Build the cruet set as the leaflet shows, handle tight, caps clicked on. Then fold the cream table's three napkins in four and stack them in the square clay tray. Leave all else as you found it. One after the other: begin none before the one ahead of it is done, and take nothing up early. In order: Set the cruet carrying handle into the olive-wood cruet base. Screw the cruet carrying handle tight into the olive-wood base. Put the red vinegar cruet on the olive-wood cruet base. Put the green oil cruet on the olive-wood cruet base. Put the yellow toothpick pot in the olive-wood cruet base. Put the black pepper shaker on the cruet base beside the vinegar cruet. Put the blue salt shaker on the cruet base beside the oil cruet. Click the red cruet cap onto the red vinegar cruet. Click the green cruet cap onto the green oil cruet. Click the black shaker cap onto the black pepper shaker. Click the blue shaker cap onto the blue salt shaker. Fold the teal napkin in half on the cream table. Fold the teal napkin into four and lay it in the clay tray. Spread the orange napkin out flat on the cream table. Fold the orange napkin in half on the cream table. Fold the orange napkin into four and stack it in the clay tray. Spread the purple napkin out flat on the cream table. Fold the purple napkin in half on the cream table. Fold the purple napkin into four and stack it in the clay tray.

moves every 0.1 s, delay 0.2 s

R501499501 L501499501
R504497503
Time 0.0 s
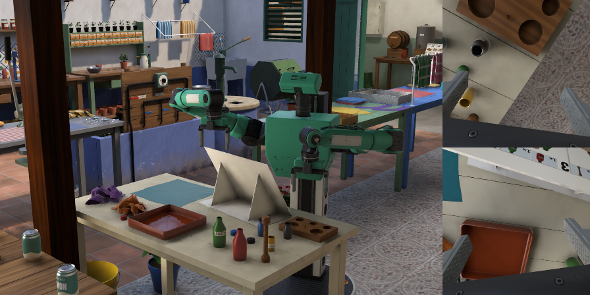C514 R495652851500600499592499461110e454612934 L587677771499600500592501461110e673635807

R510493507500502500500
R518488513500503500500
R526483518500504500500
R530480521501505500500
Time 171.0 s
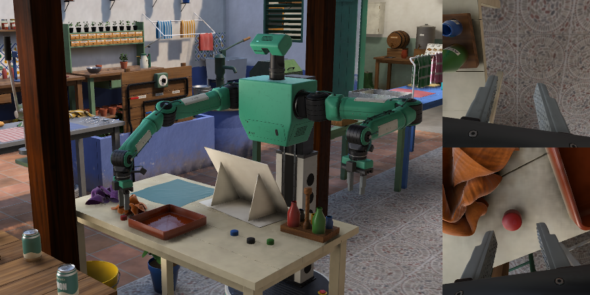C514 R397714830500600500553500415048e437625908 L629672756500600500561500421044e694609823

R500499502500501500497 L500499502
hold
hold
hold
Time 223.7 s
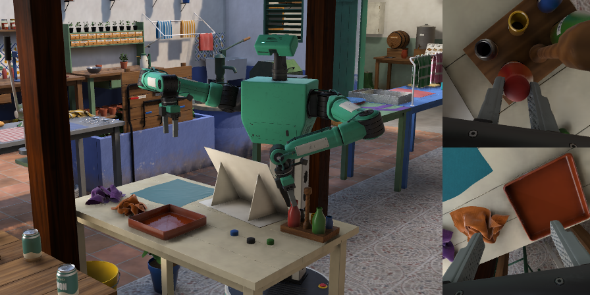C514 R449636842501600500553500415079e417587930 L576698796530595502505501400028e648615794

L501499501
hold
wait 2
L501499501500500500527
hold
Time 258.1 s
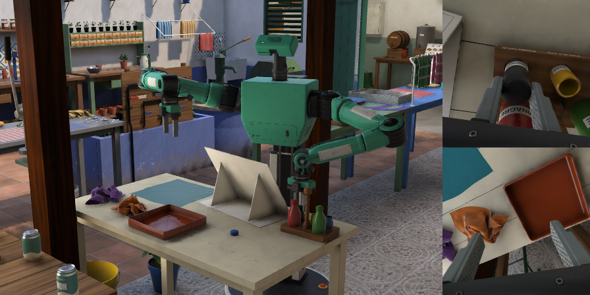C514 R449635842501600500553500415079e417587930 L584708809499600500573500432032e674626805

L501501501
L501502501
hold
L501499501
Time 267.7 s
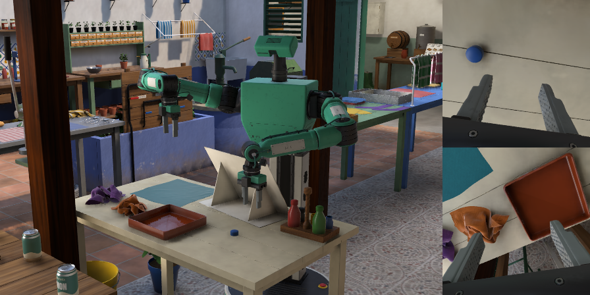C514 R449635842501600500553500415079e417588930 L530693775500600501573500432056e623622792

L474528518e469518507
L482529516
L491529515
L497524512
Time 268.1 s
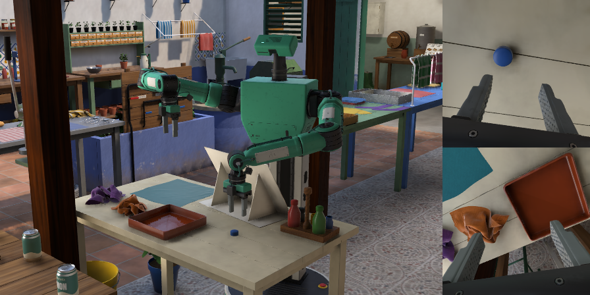C514 R448635842501600500553500415079e417587930 L518702781501600501573500432056e609628795

L499516508
L500508504
hold
hold
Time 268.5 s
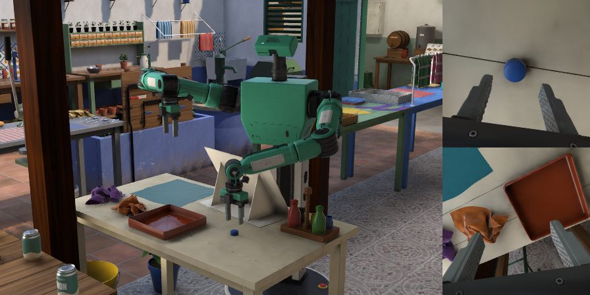C514 R449635842501600500553500415079e417587930 L515713786500600501573500432056e605634796

hold
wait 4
L502500500500500500497
L502502500
L502504501499501500497
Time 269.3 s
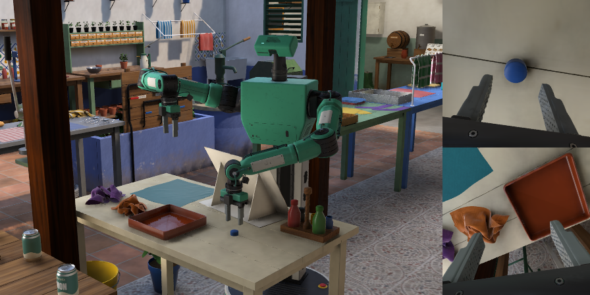C514 R448635842501600500553500415079e417587930 L515713786500600501573500432056e605634796

L501505501
L501505501500500500500
L501505501
L501505501
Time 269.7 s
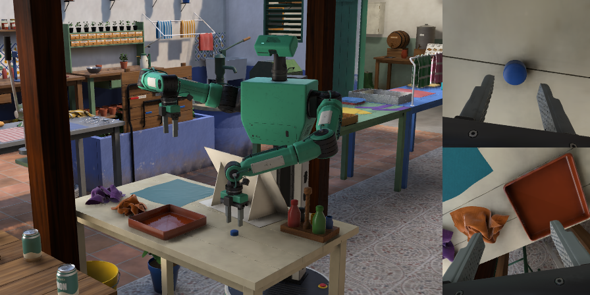C514 R449635842501600500553500415079e417587930 L515715786500600500573499432052e605635797

L502505501
L502505501500500500497
L501505501
L501505500
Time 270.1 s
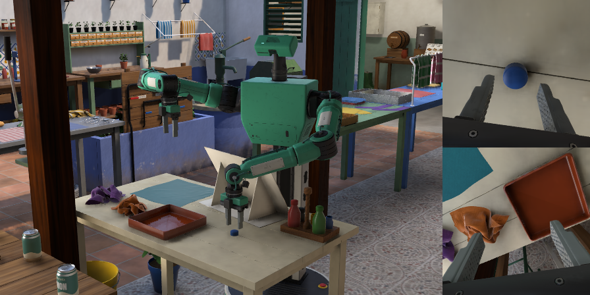C514 R448635842501600500553500415079e417587930 L515718786501600500573500432051e604636797

L501505500
L502505501
L501505501
L501505501499500501497
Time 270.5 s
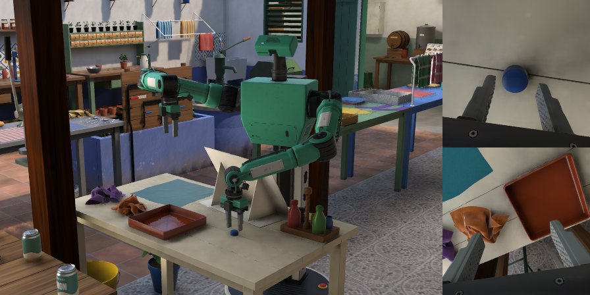C514 R448635842501600500553500415079e417587930 L515720786501600500573500432049e604638798

L501505501
L502505501
L501505500
L501505500
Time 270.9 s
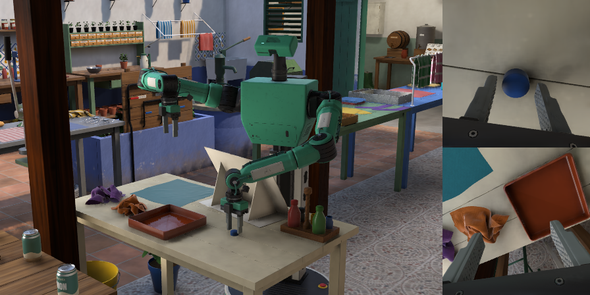C514 R448635842501600500553500415079e417587930 L515723786500600499573500432046e604639798

L501505501e495501502
L501505501
L501504501
L502505501
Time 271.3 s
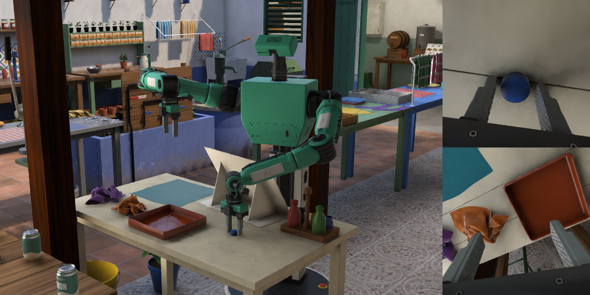C514 R448635842501600500553500415079e417587930 L515725786500600500573500432046e603640798

L501504500
L501499500
hold
hold
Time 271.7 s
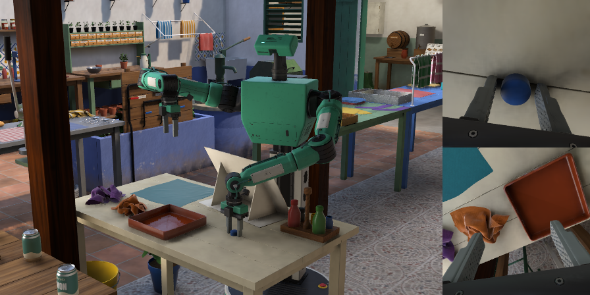C514 R449635843501600500553500415079e417587930 L515726786499600500573500432046e603641799

hold
hold
hold
L502498501500500500492
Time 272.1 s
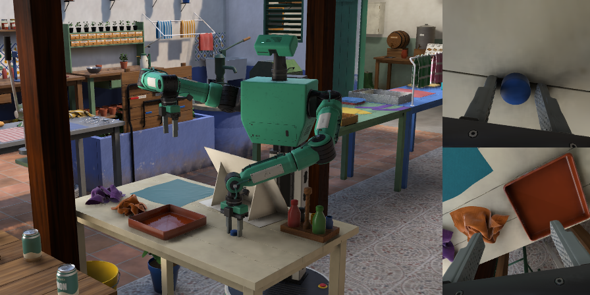C514 R448635842501600500553500415079e417587930 L515726786500600500573500432046e603641799

L502498501500500500460
L501498500500500500460
L501499500500500500490
L501499501500500500490
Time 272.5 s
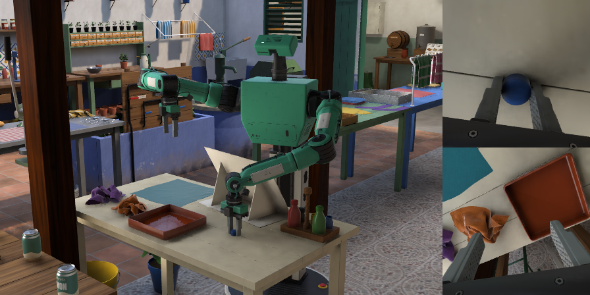C514 R448635842501600500553500415079e417587930 L515726786500600500573500432032e603641799

L501499501500500500490
hold
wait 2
L502490500
L503480498
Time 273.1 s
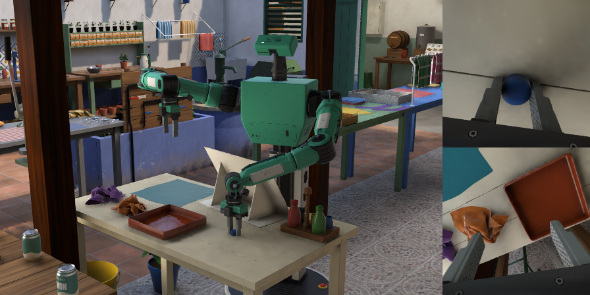C514 R448635842501600500553500415079e417587930 L515726786500600500573500432032e603641799

L506469495
L510464493
L518462488e517477491
L526464484
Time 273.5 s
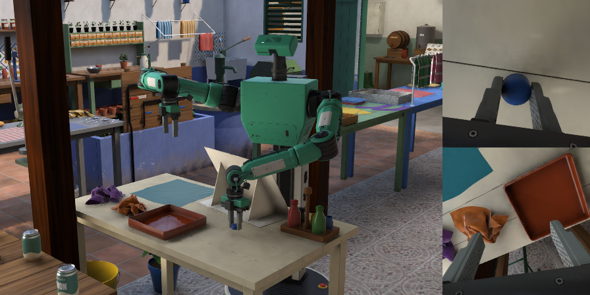C514 R448635842501600500553500415079e417587930 L517717785500600499573500432032e605637797

L531467481
L532469481
L532469481
L532469481
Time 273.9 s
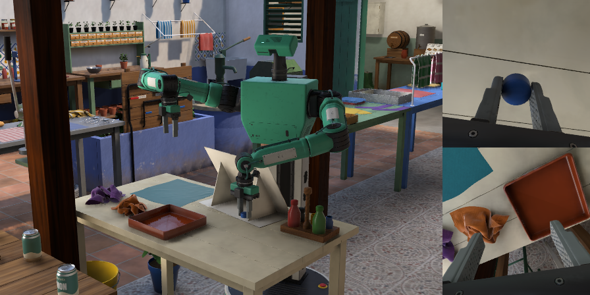C514 R449635842501600500553500415079e417587930 L527703778500600499573500432032e616628794

L534471481
L537475483e530484499
L541482484
L544488487
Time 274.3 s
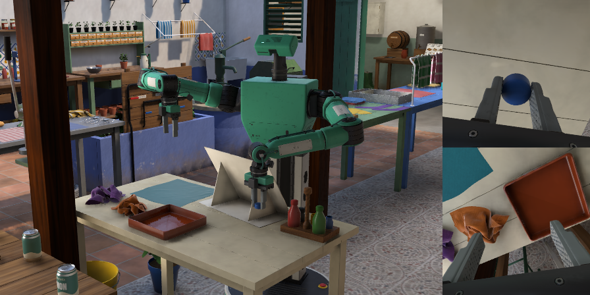C514 R448635842501600500553500415079e417587930 L541691770500600499573500432032e629622792

L546494488
L547496489
L547497489
L547496490e535495509
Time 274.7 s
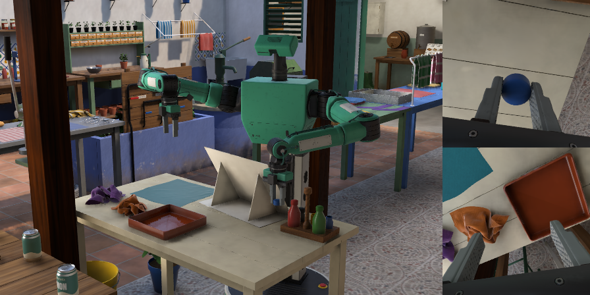C514 R449635842501600500553500415079e417587930 L559686765500600499573500432032e645618794

L547497493
L547497499
L544497511
L540498523
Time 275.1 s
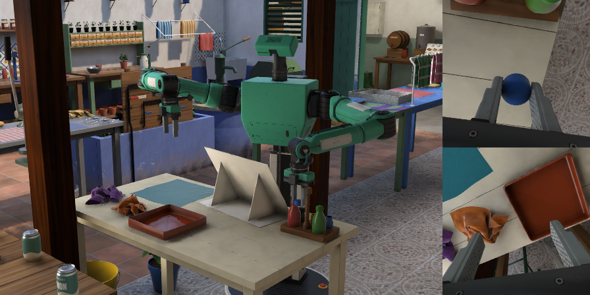C514 R449635842501600500553500415079e417587930 L578685761500600499573500432032e661617798

L537499531
L535499534501500500500e534497520
L533499535e534497522
L532501535e532499523
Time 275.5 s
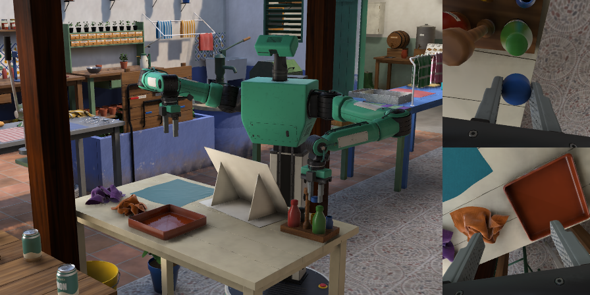C514 R449635842501600500553500415079e417587930 L595685771500600499573499432032e678617806

L528508531e526500520
L523514526e520504517
L515516517e513505511
L508514511
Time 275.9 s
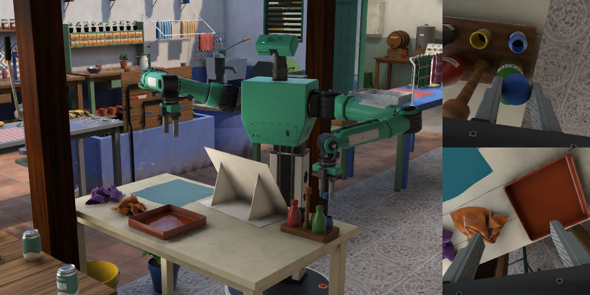C514 R449635842501600500553500415079e417587930 L607687784500600499573500432032e692616816

L503508505
hold
hold
hold
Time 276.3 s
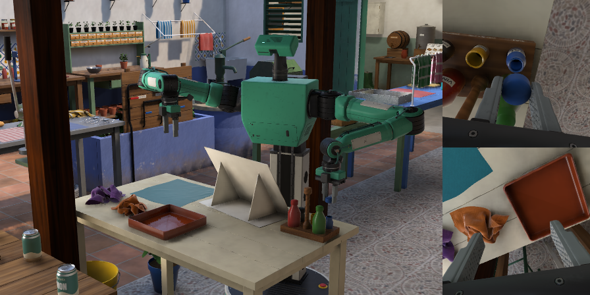C514 R449635842501600500553500415079e417587930 L610692788500600500573500432032e696617820

hold
hold
hold
L499500501
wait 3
L500502502499500501500
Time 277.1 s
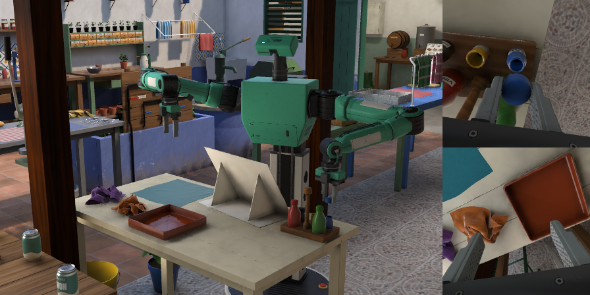C514 R449635842501600500553500415079e417587930 L610692788500600500573500432032e695617819

L501506502498500502500
L501512502496500503500
L502515502495500504500
L502518503495500505500
L501518503495500505500
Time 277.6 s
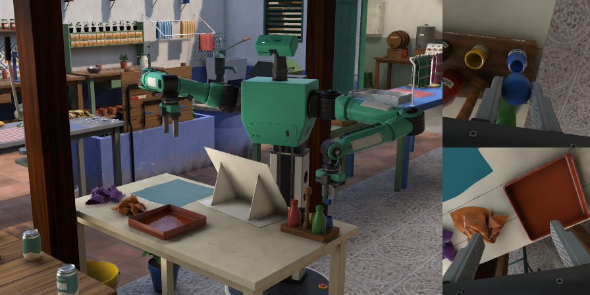C514 R449635842501600500553500415079e417587930 L610695788498600497573499432032e697618821

L501518502
L501515501
L500512501
L500507501
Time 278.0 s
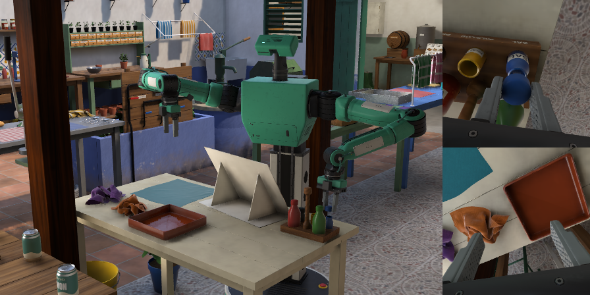C514 R449635842501600500553500415079e417587930 L611703789492599491573499432032e699620823

L500503501
hold
hold
hold
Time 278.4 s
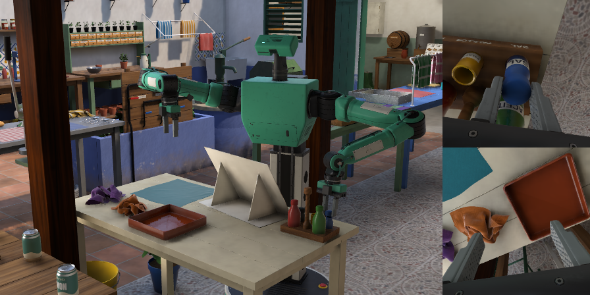C514 R449635842501600500553500415079e417587930 L610707789492599491573499432032e698622823

hold
L500500501
L501502500
L501502500
L501502500
hold
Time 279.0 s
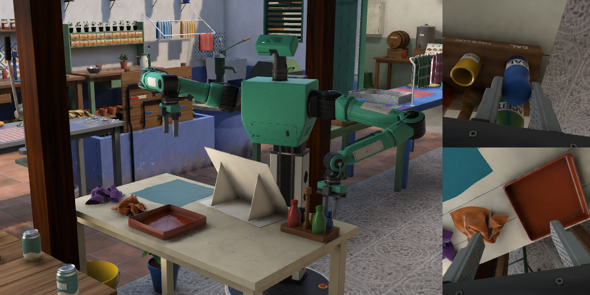C514 R449635842501600500553500415079e417587930 L611708788492599491573499432032e698622822

L500501501
hold
L499500500
hold
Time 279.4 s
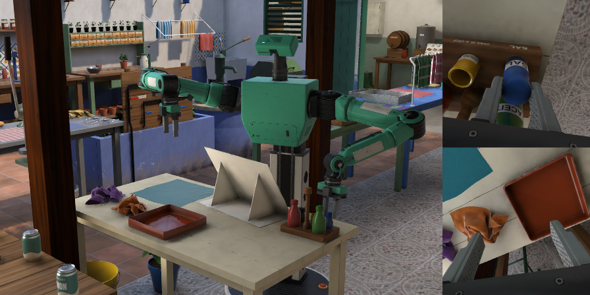C514 R449635842501600500553500415079e417587930 L611708788492599491573499432032e698622822

L499499500
hold
L499500500
hold
L500500500501500499500
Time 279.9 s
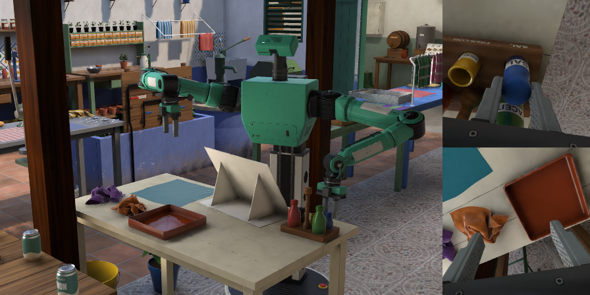C514 R449635842501600500553500415079e417587930 L610708788492599491573499432032e697622822

L501500501503500498500
L500500501503500497500
L500500501503500496500
L500501501504500496500
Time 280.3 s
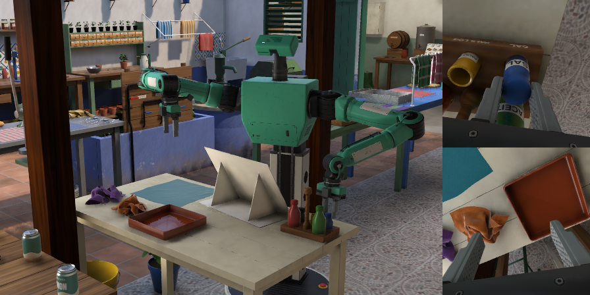C514 R449635842501600500553500415079e417587930 L610709788494600493573500432032e696622821

L501501501504500497500
L501501501503500497500e493497493
hold
L500501501
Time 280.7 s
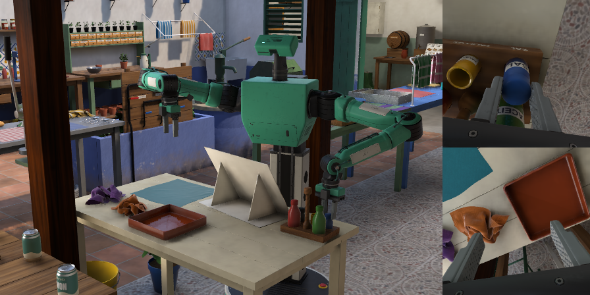C514 R449635842501600500553500415079e417587930 L610710788499600498573500432032e694623818

L501502501
hold
L501501501
L500501501
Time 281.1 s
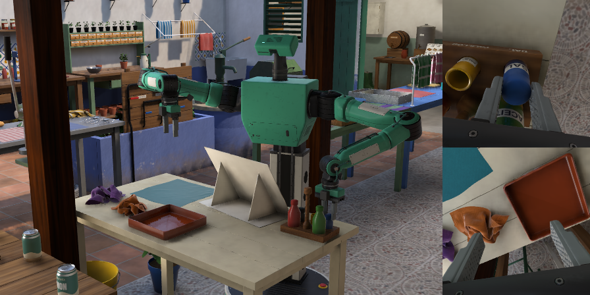C514 R449635842501600500553500415079e417587930 L610710788500600500573500432032e693622817

L500499501
hold
hold
hold
hold
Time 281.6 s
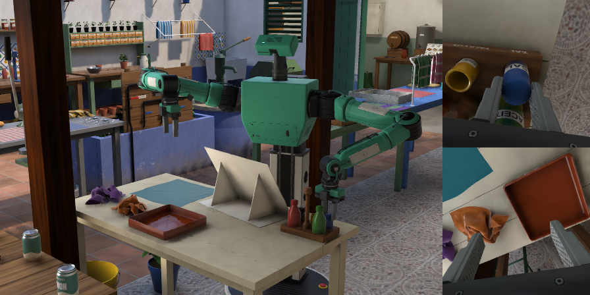C514 R449635842501600500553500415079e417587930 L610710788500600500573500432032e693622817

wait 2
L500501501
L500504501
L500506500
L500507500
hold
L501507501
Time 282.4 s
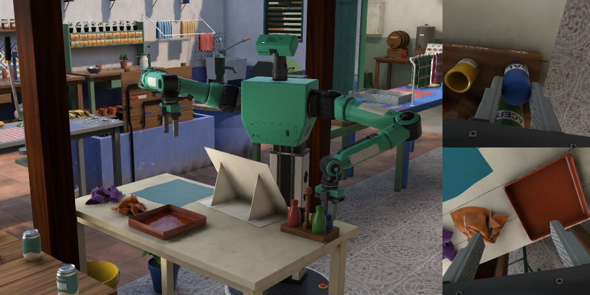C514 R449635843501600500553500415079e417587930 L610711788500600499573499432032e692622817

hold
hold
hold
L501507501
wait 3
L501500500
hold
L500500500
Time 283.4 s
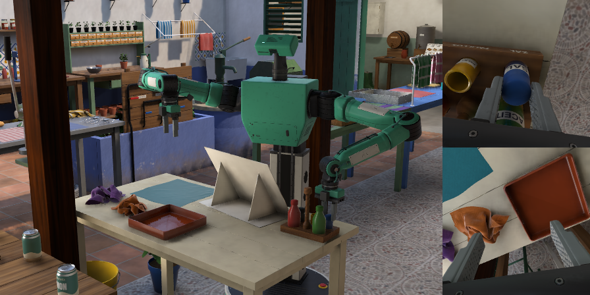C514 R449635843501600500553500415079e417587930 L610711788500600499573499432032e692623817

hold
L500499501
hold
hold
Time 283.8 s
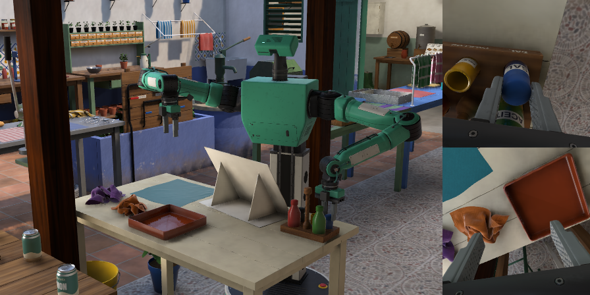C514 R449635842501600500553500415079e417587930 L610711788500600500573500432032e692623817

hold
L501499501500500500518
hold
hold
hold
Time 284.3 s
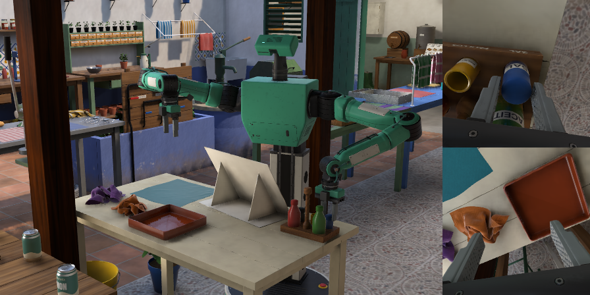C514 R449635842501600500553500415079e417587930 L610711788500600500573500432048e692623817

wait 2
L500496501
L500491501
L500479501
L500469503
L502463508
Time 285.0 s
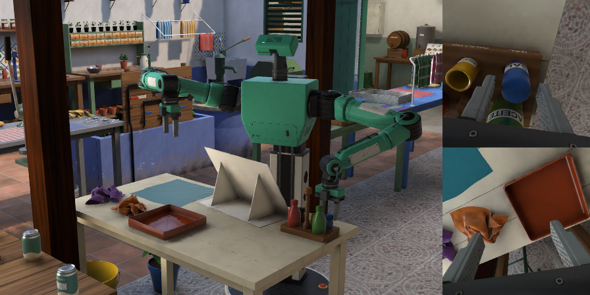C514 R449635842501600500553500415079e417587930 L610709788500600500573500432050e693622818

L504463513
L505464519
L505467523
L505470524
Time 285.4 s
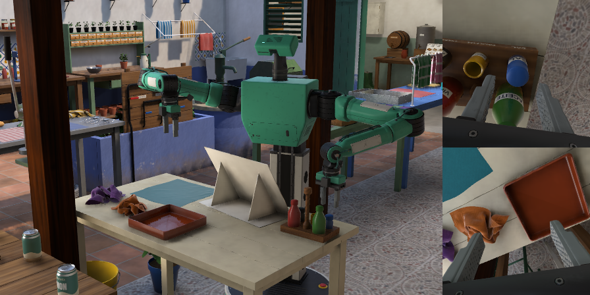C514 R449635842501600500553500415079e417587930 L611695791500600500573500432050e697618821

L505474521
L504480516
L503486511
L502493506
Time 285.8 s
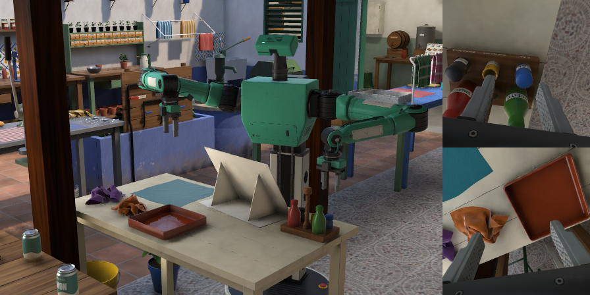C514 R449635842501600500553500415079e417587930 L613683800500600499573499432050e702615826

hold
hold
hold
B497496499
B492489498
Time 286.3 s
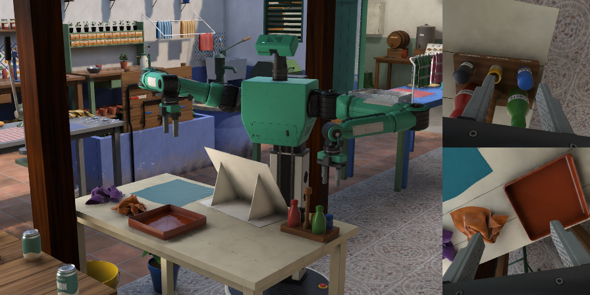C514 R449635842501600500553500415079e417587930 L614679802500600500573500432050e703615827

B487481497
B482473496
B476466494
B471459493
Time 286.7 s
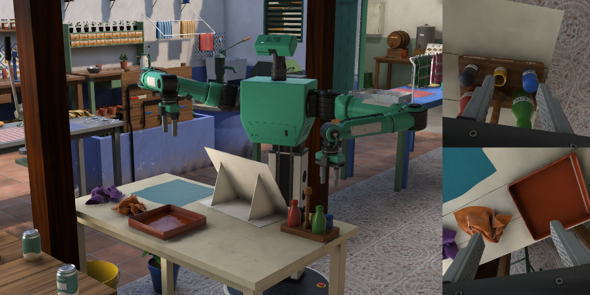C514 R447635846500600500552500415079e414587935 L611680806500600500573500431050e700615831

B467454492
B464449491
B462446490
B460443490
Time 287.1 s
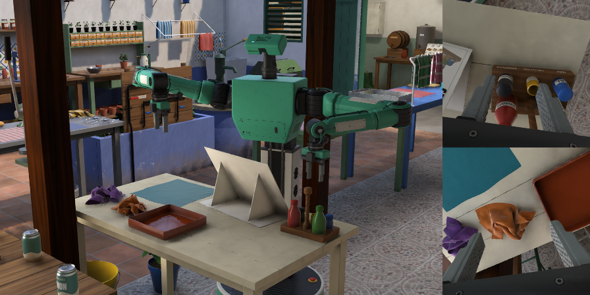C514 R434635867500600500551500414079e404587955 L598680823500600500571500430050e688615846

B458442490
B458441490
B459442490
L500499501 B461444490
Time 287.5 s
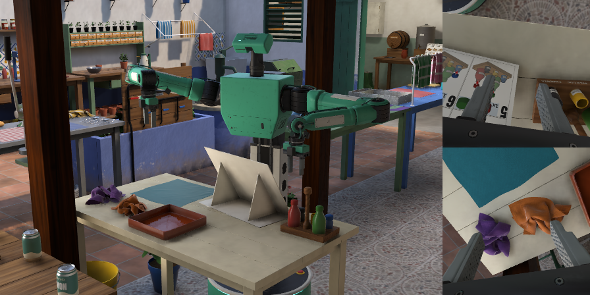C514 R418635896501600500548500412079e391587985 L581680847500600500569500428050e671615868

B462447490
B465451491
B469457493
B474463494
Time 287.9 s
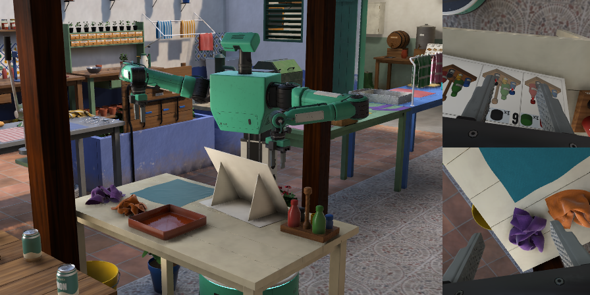C514 R402635926501600500546500411079e378587999 L563679872500600500567500426050e655615889

B479469495
B484476496
B489485497
B495493498
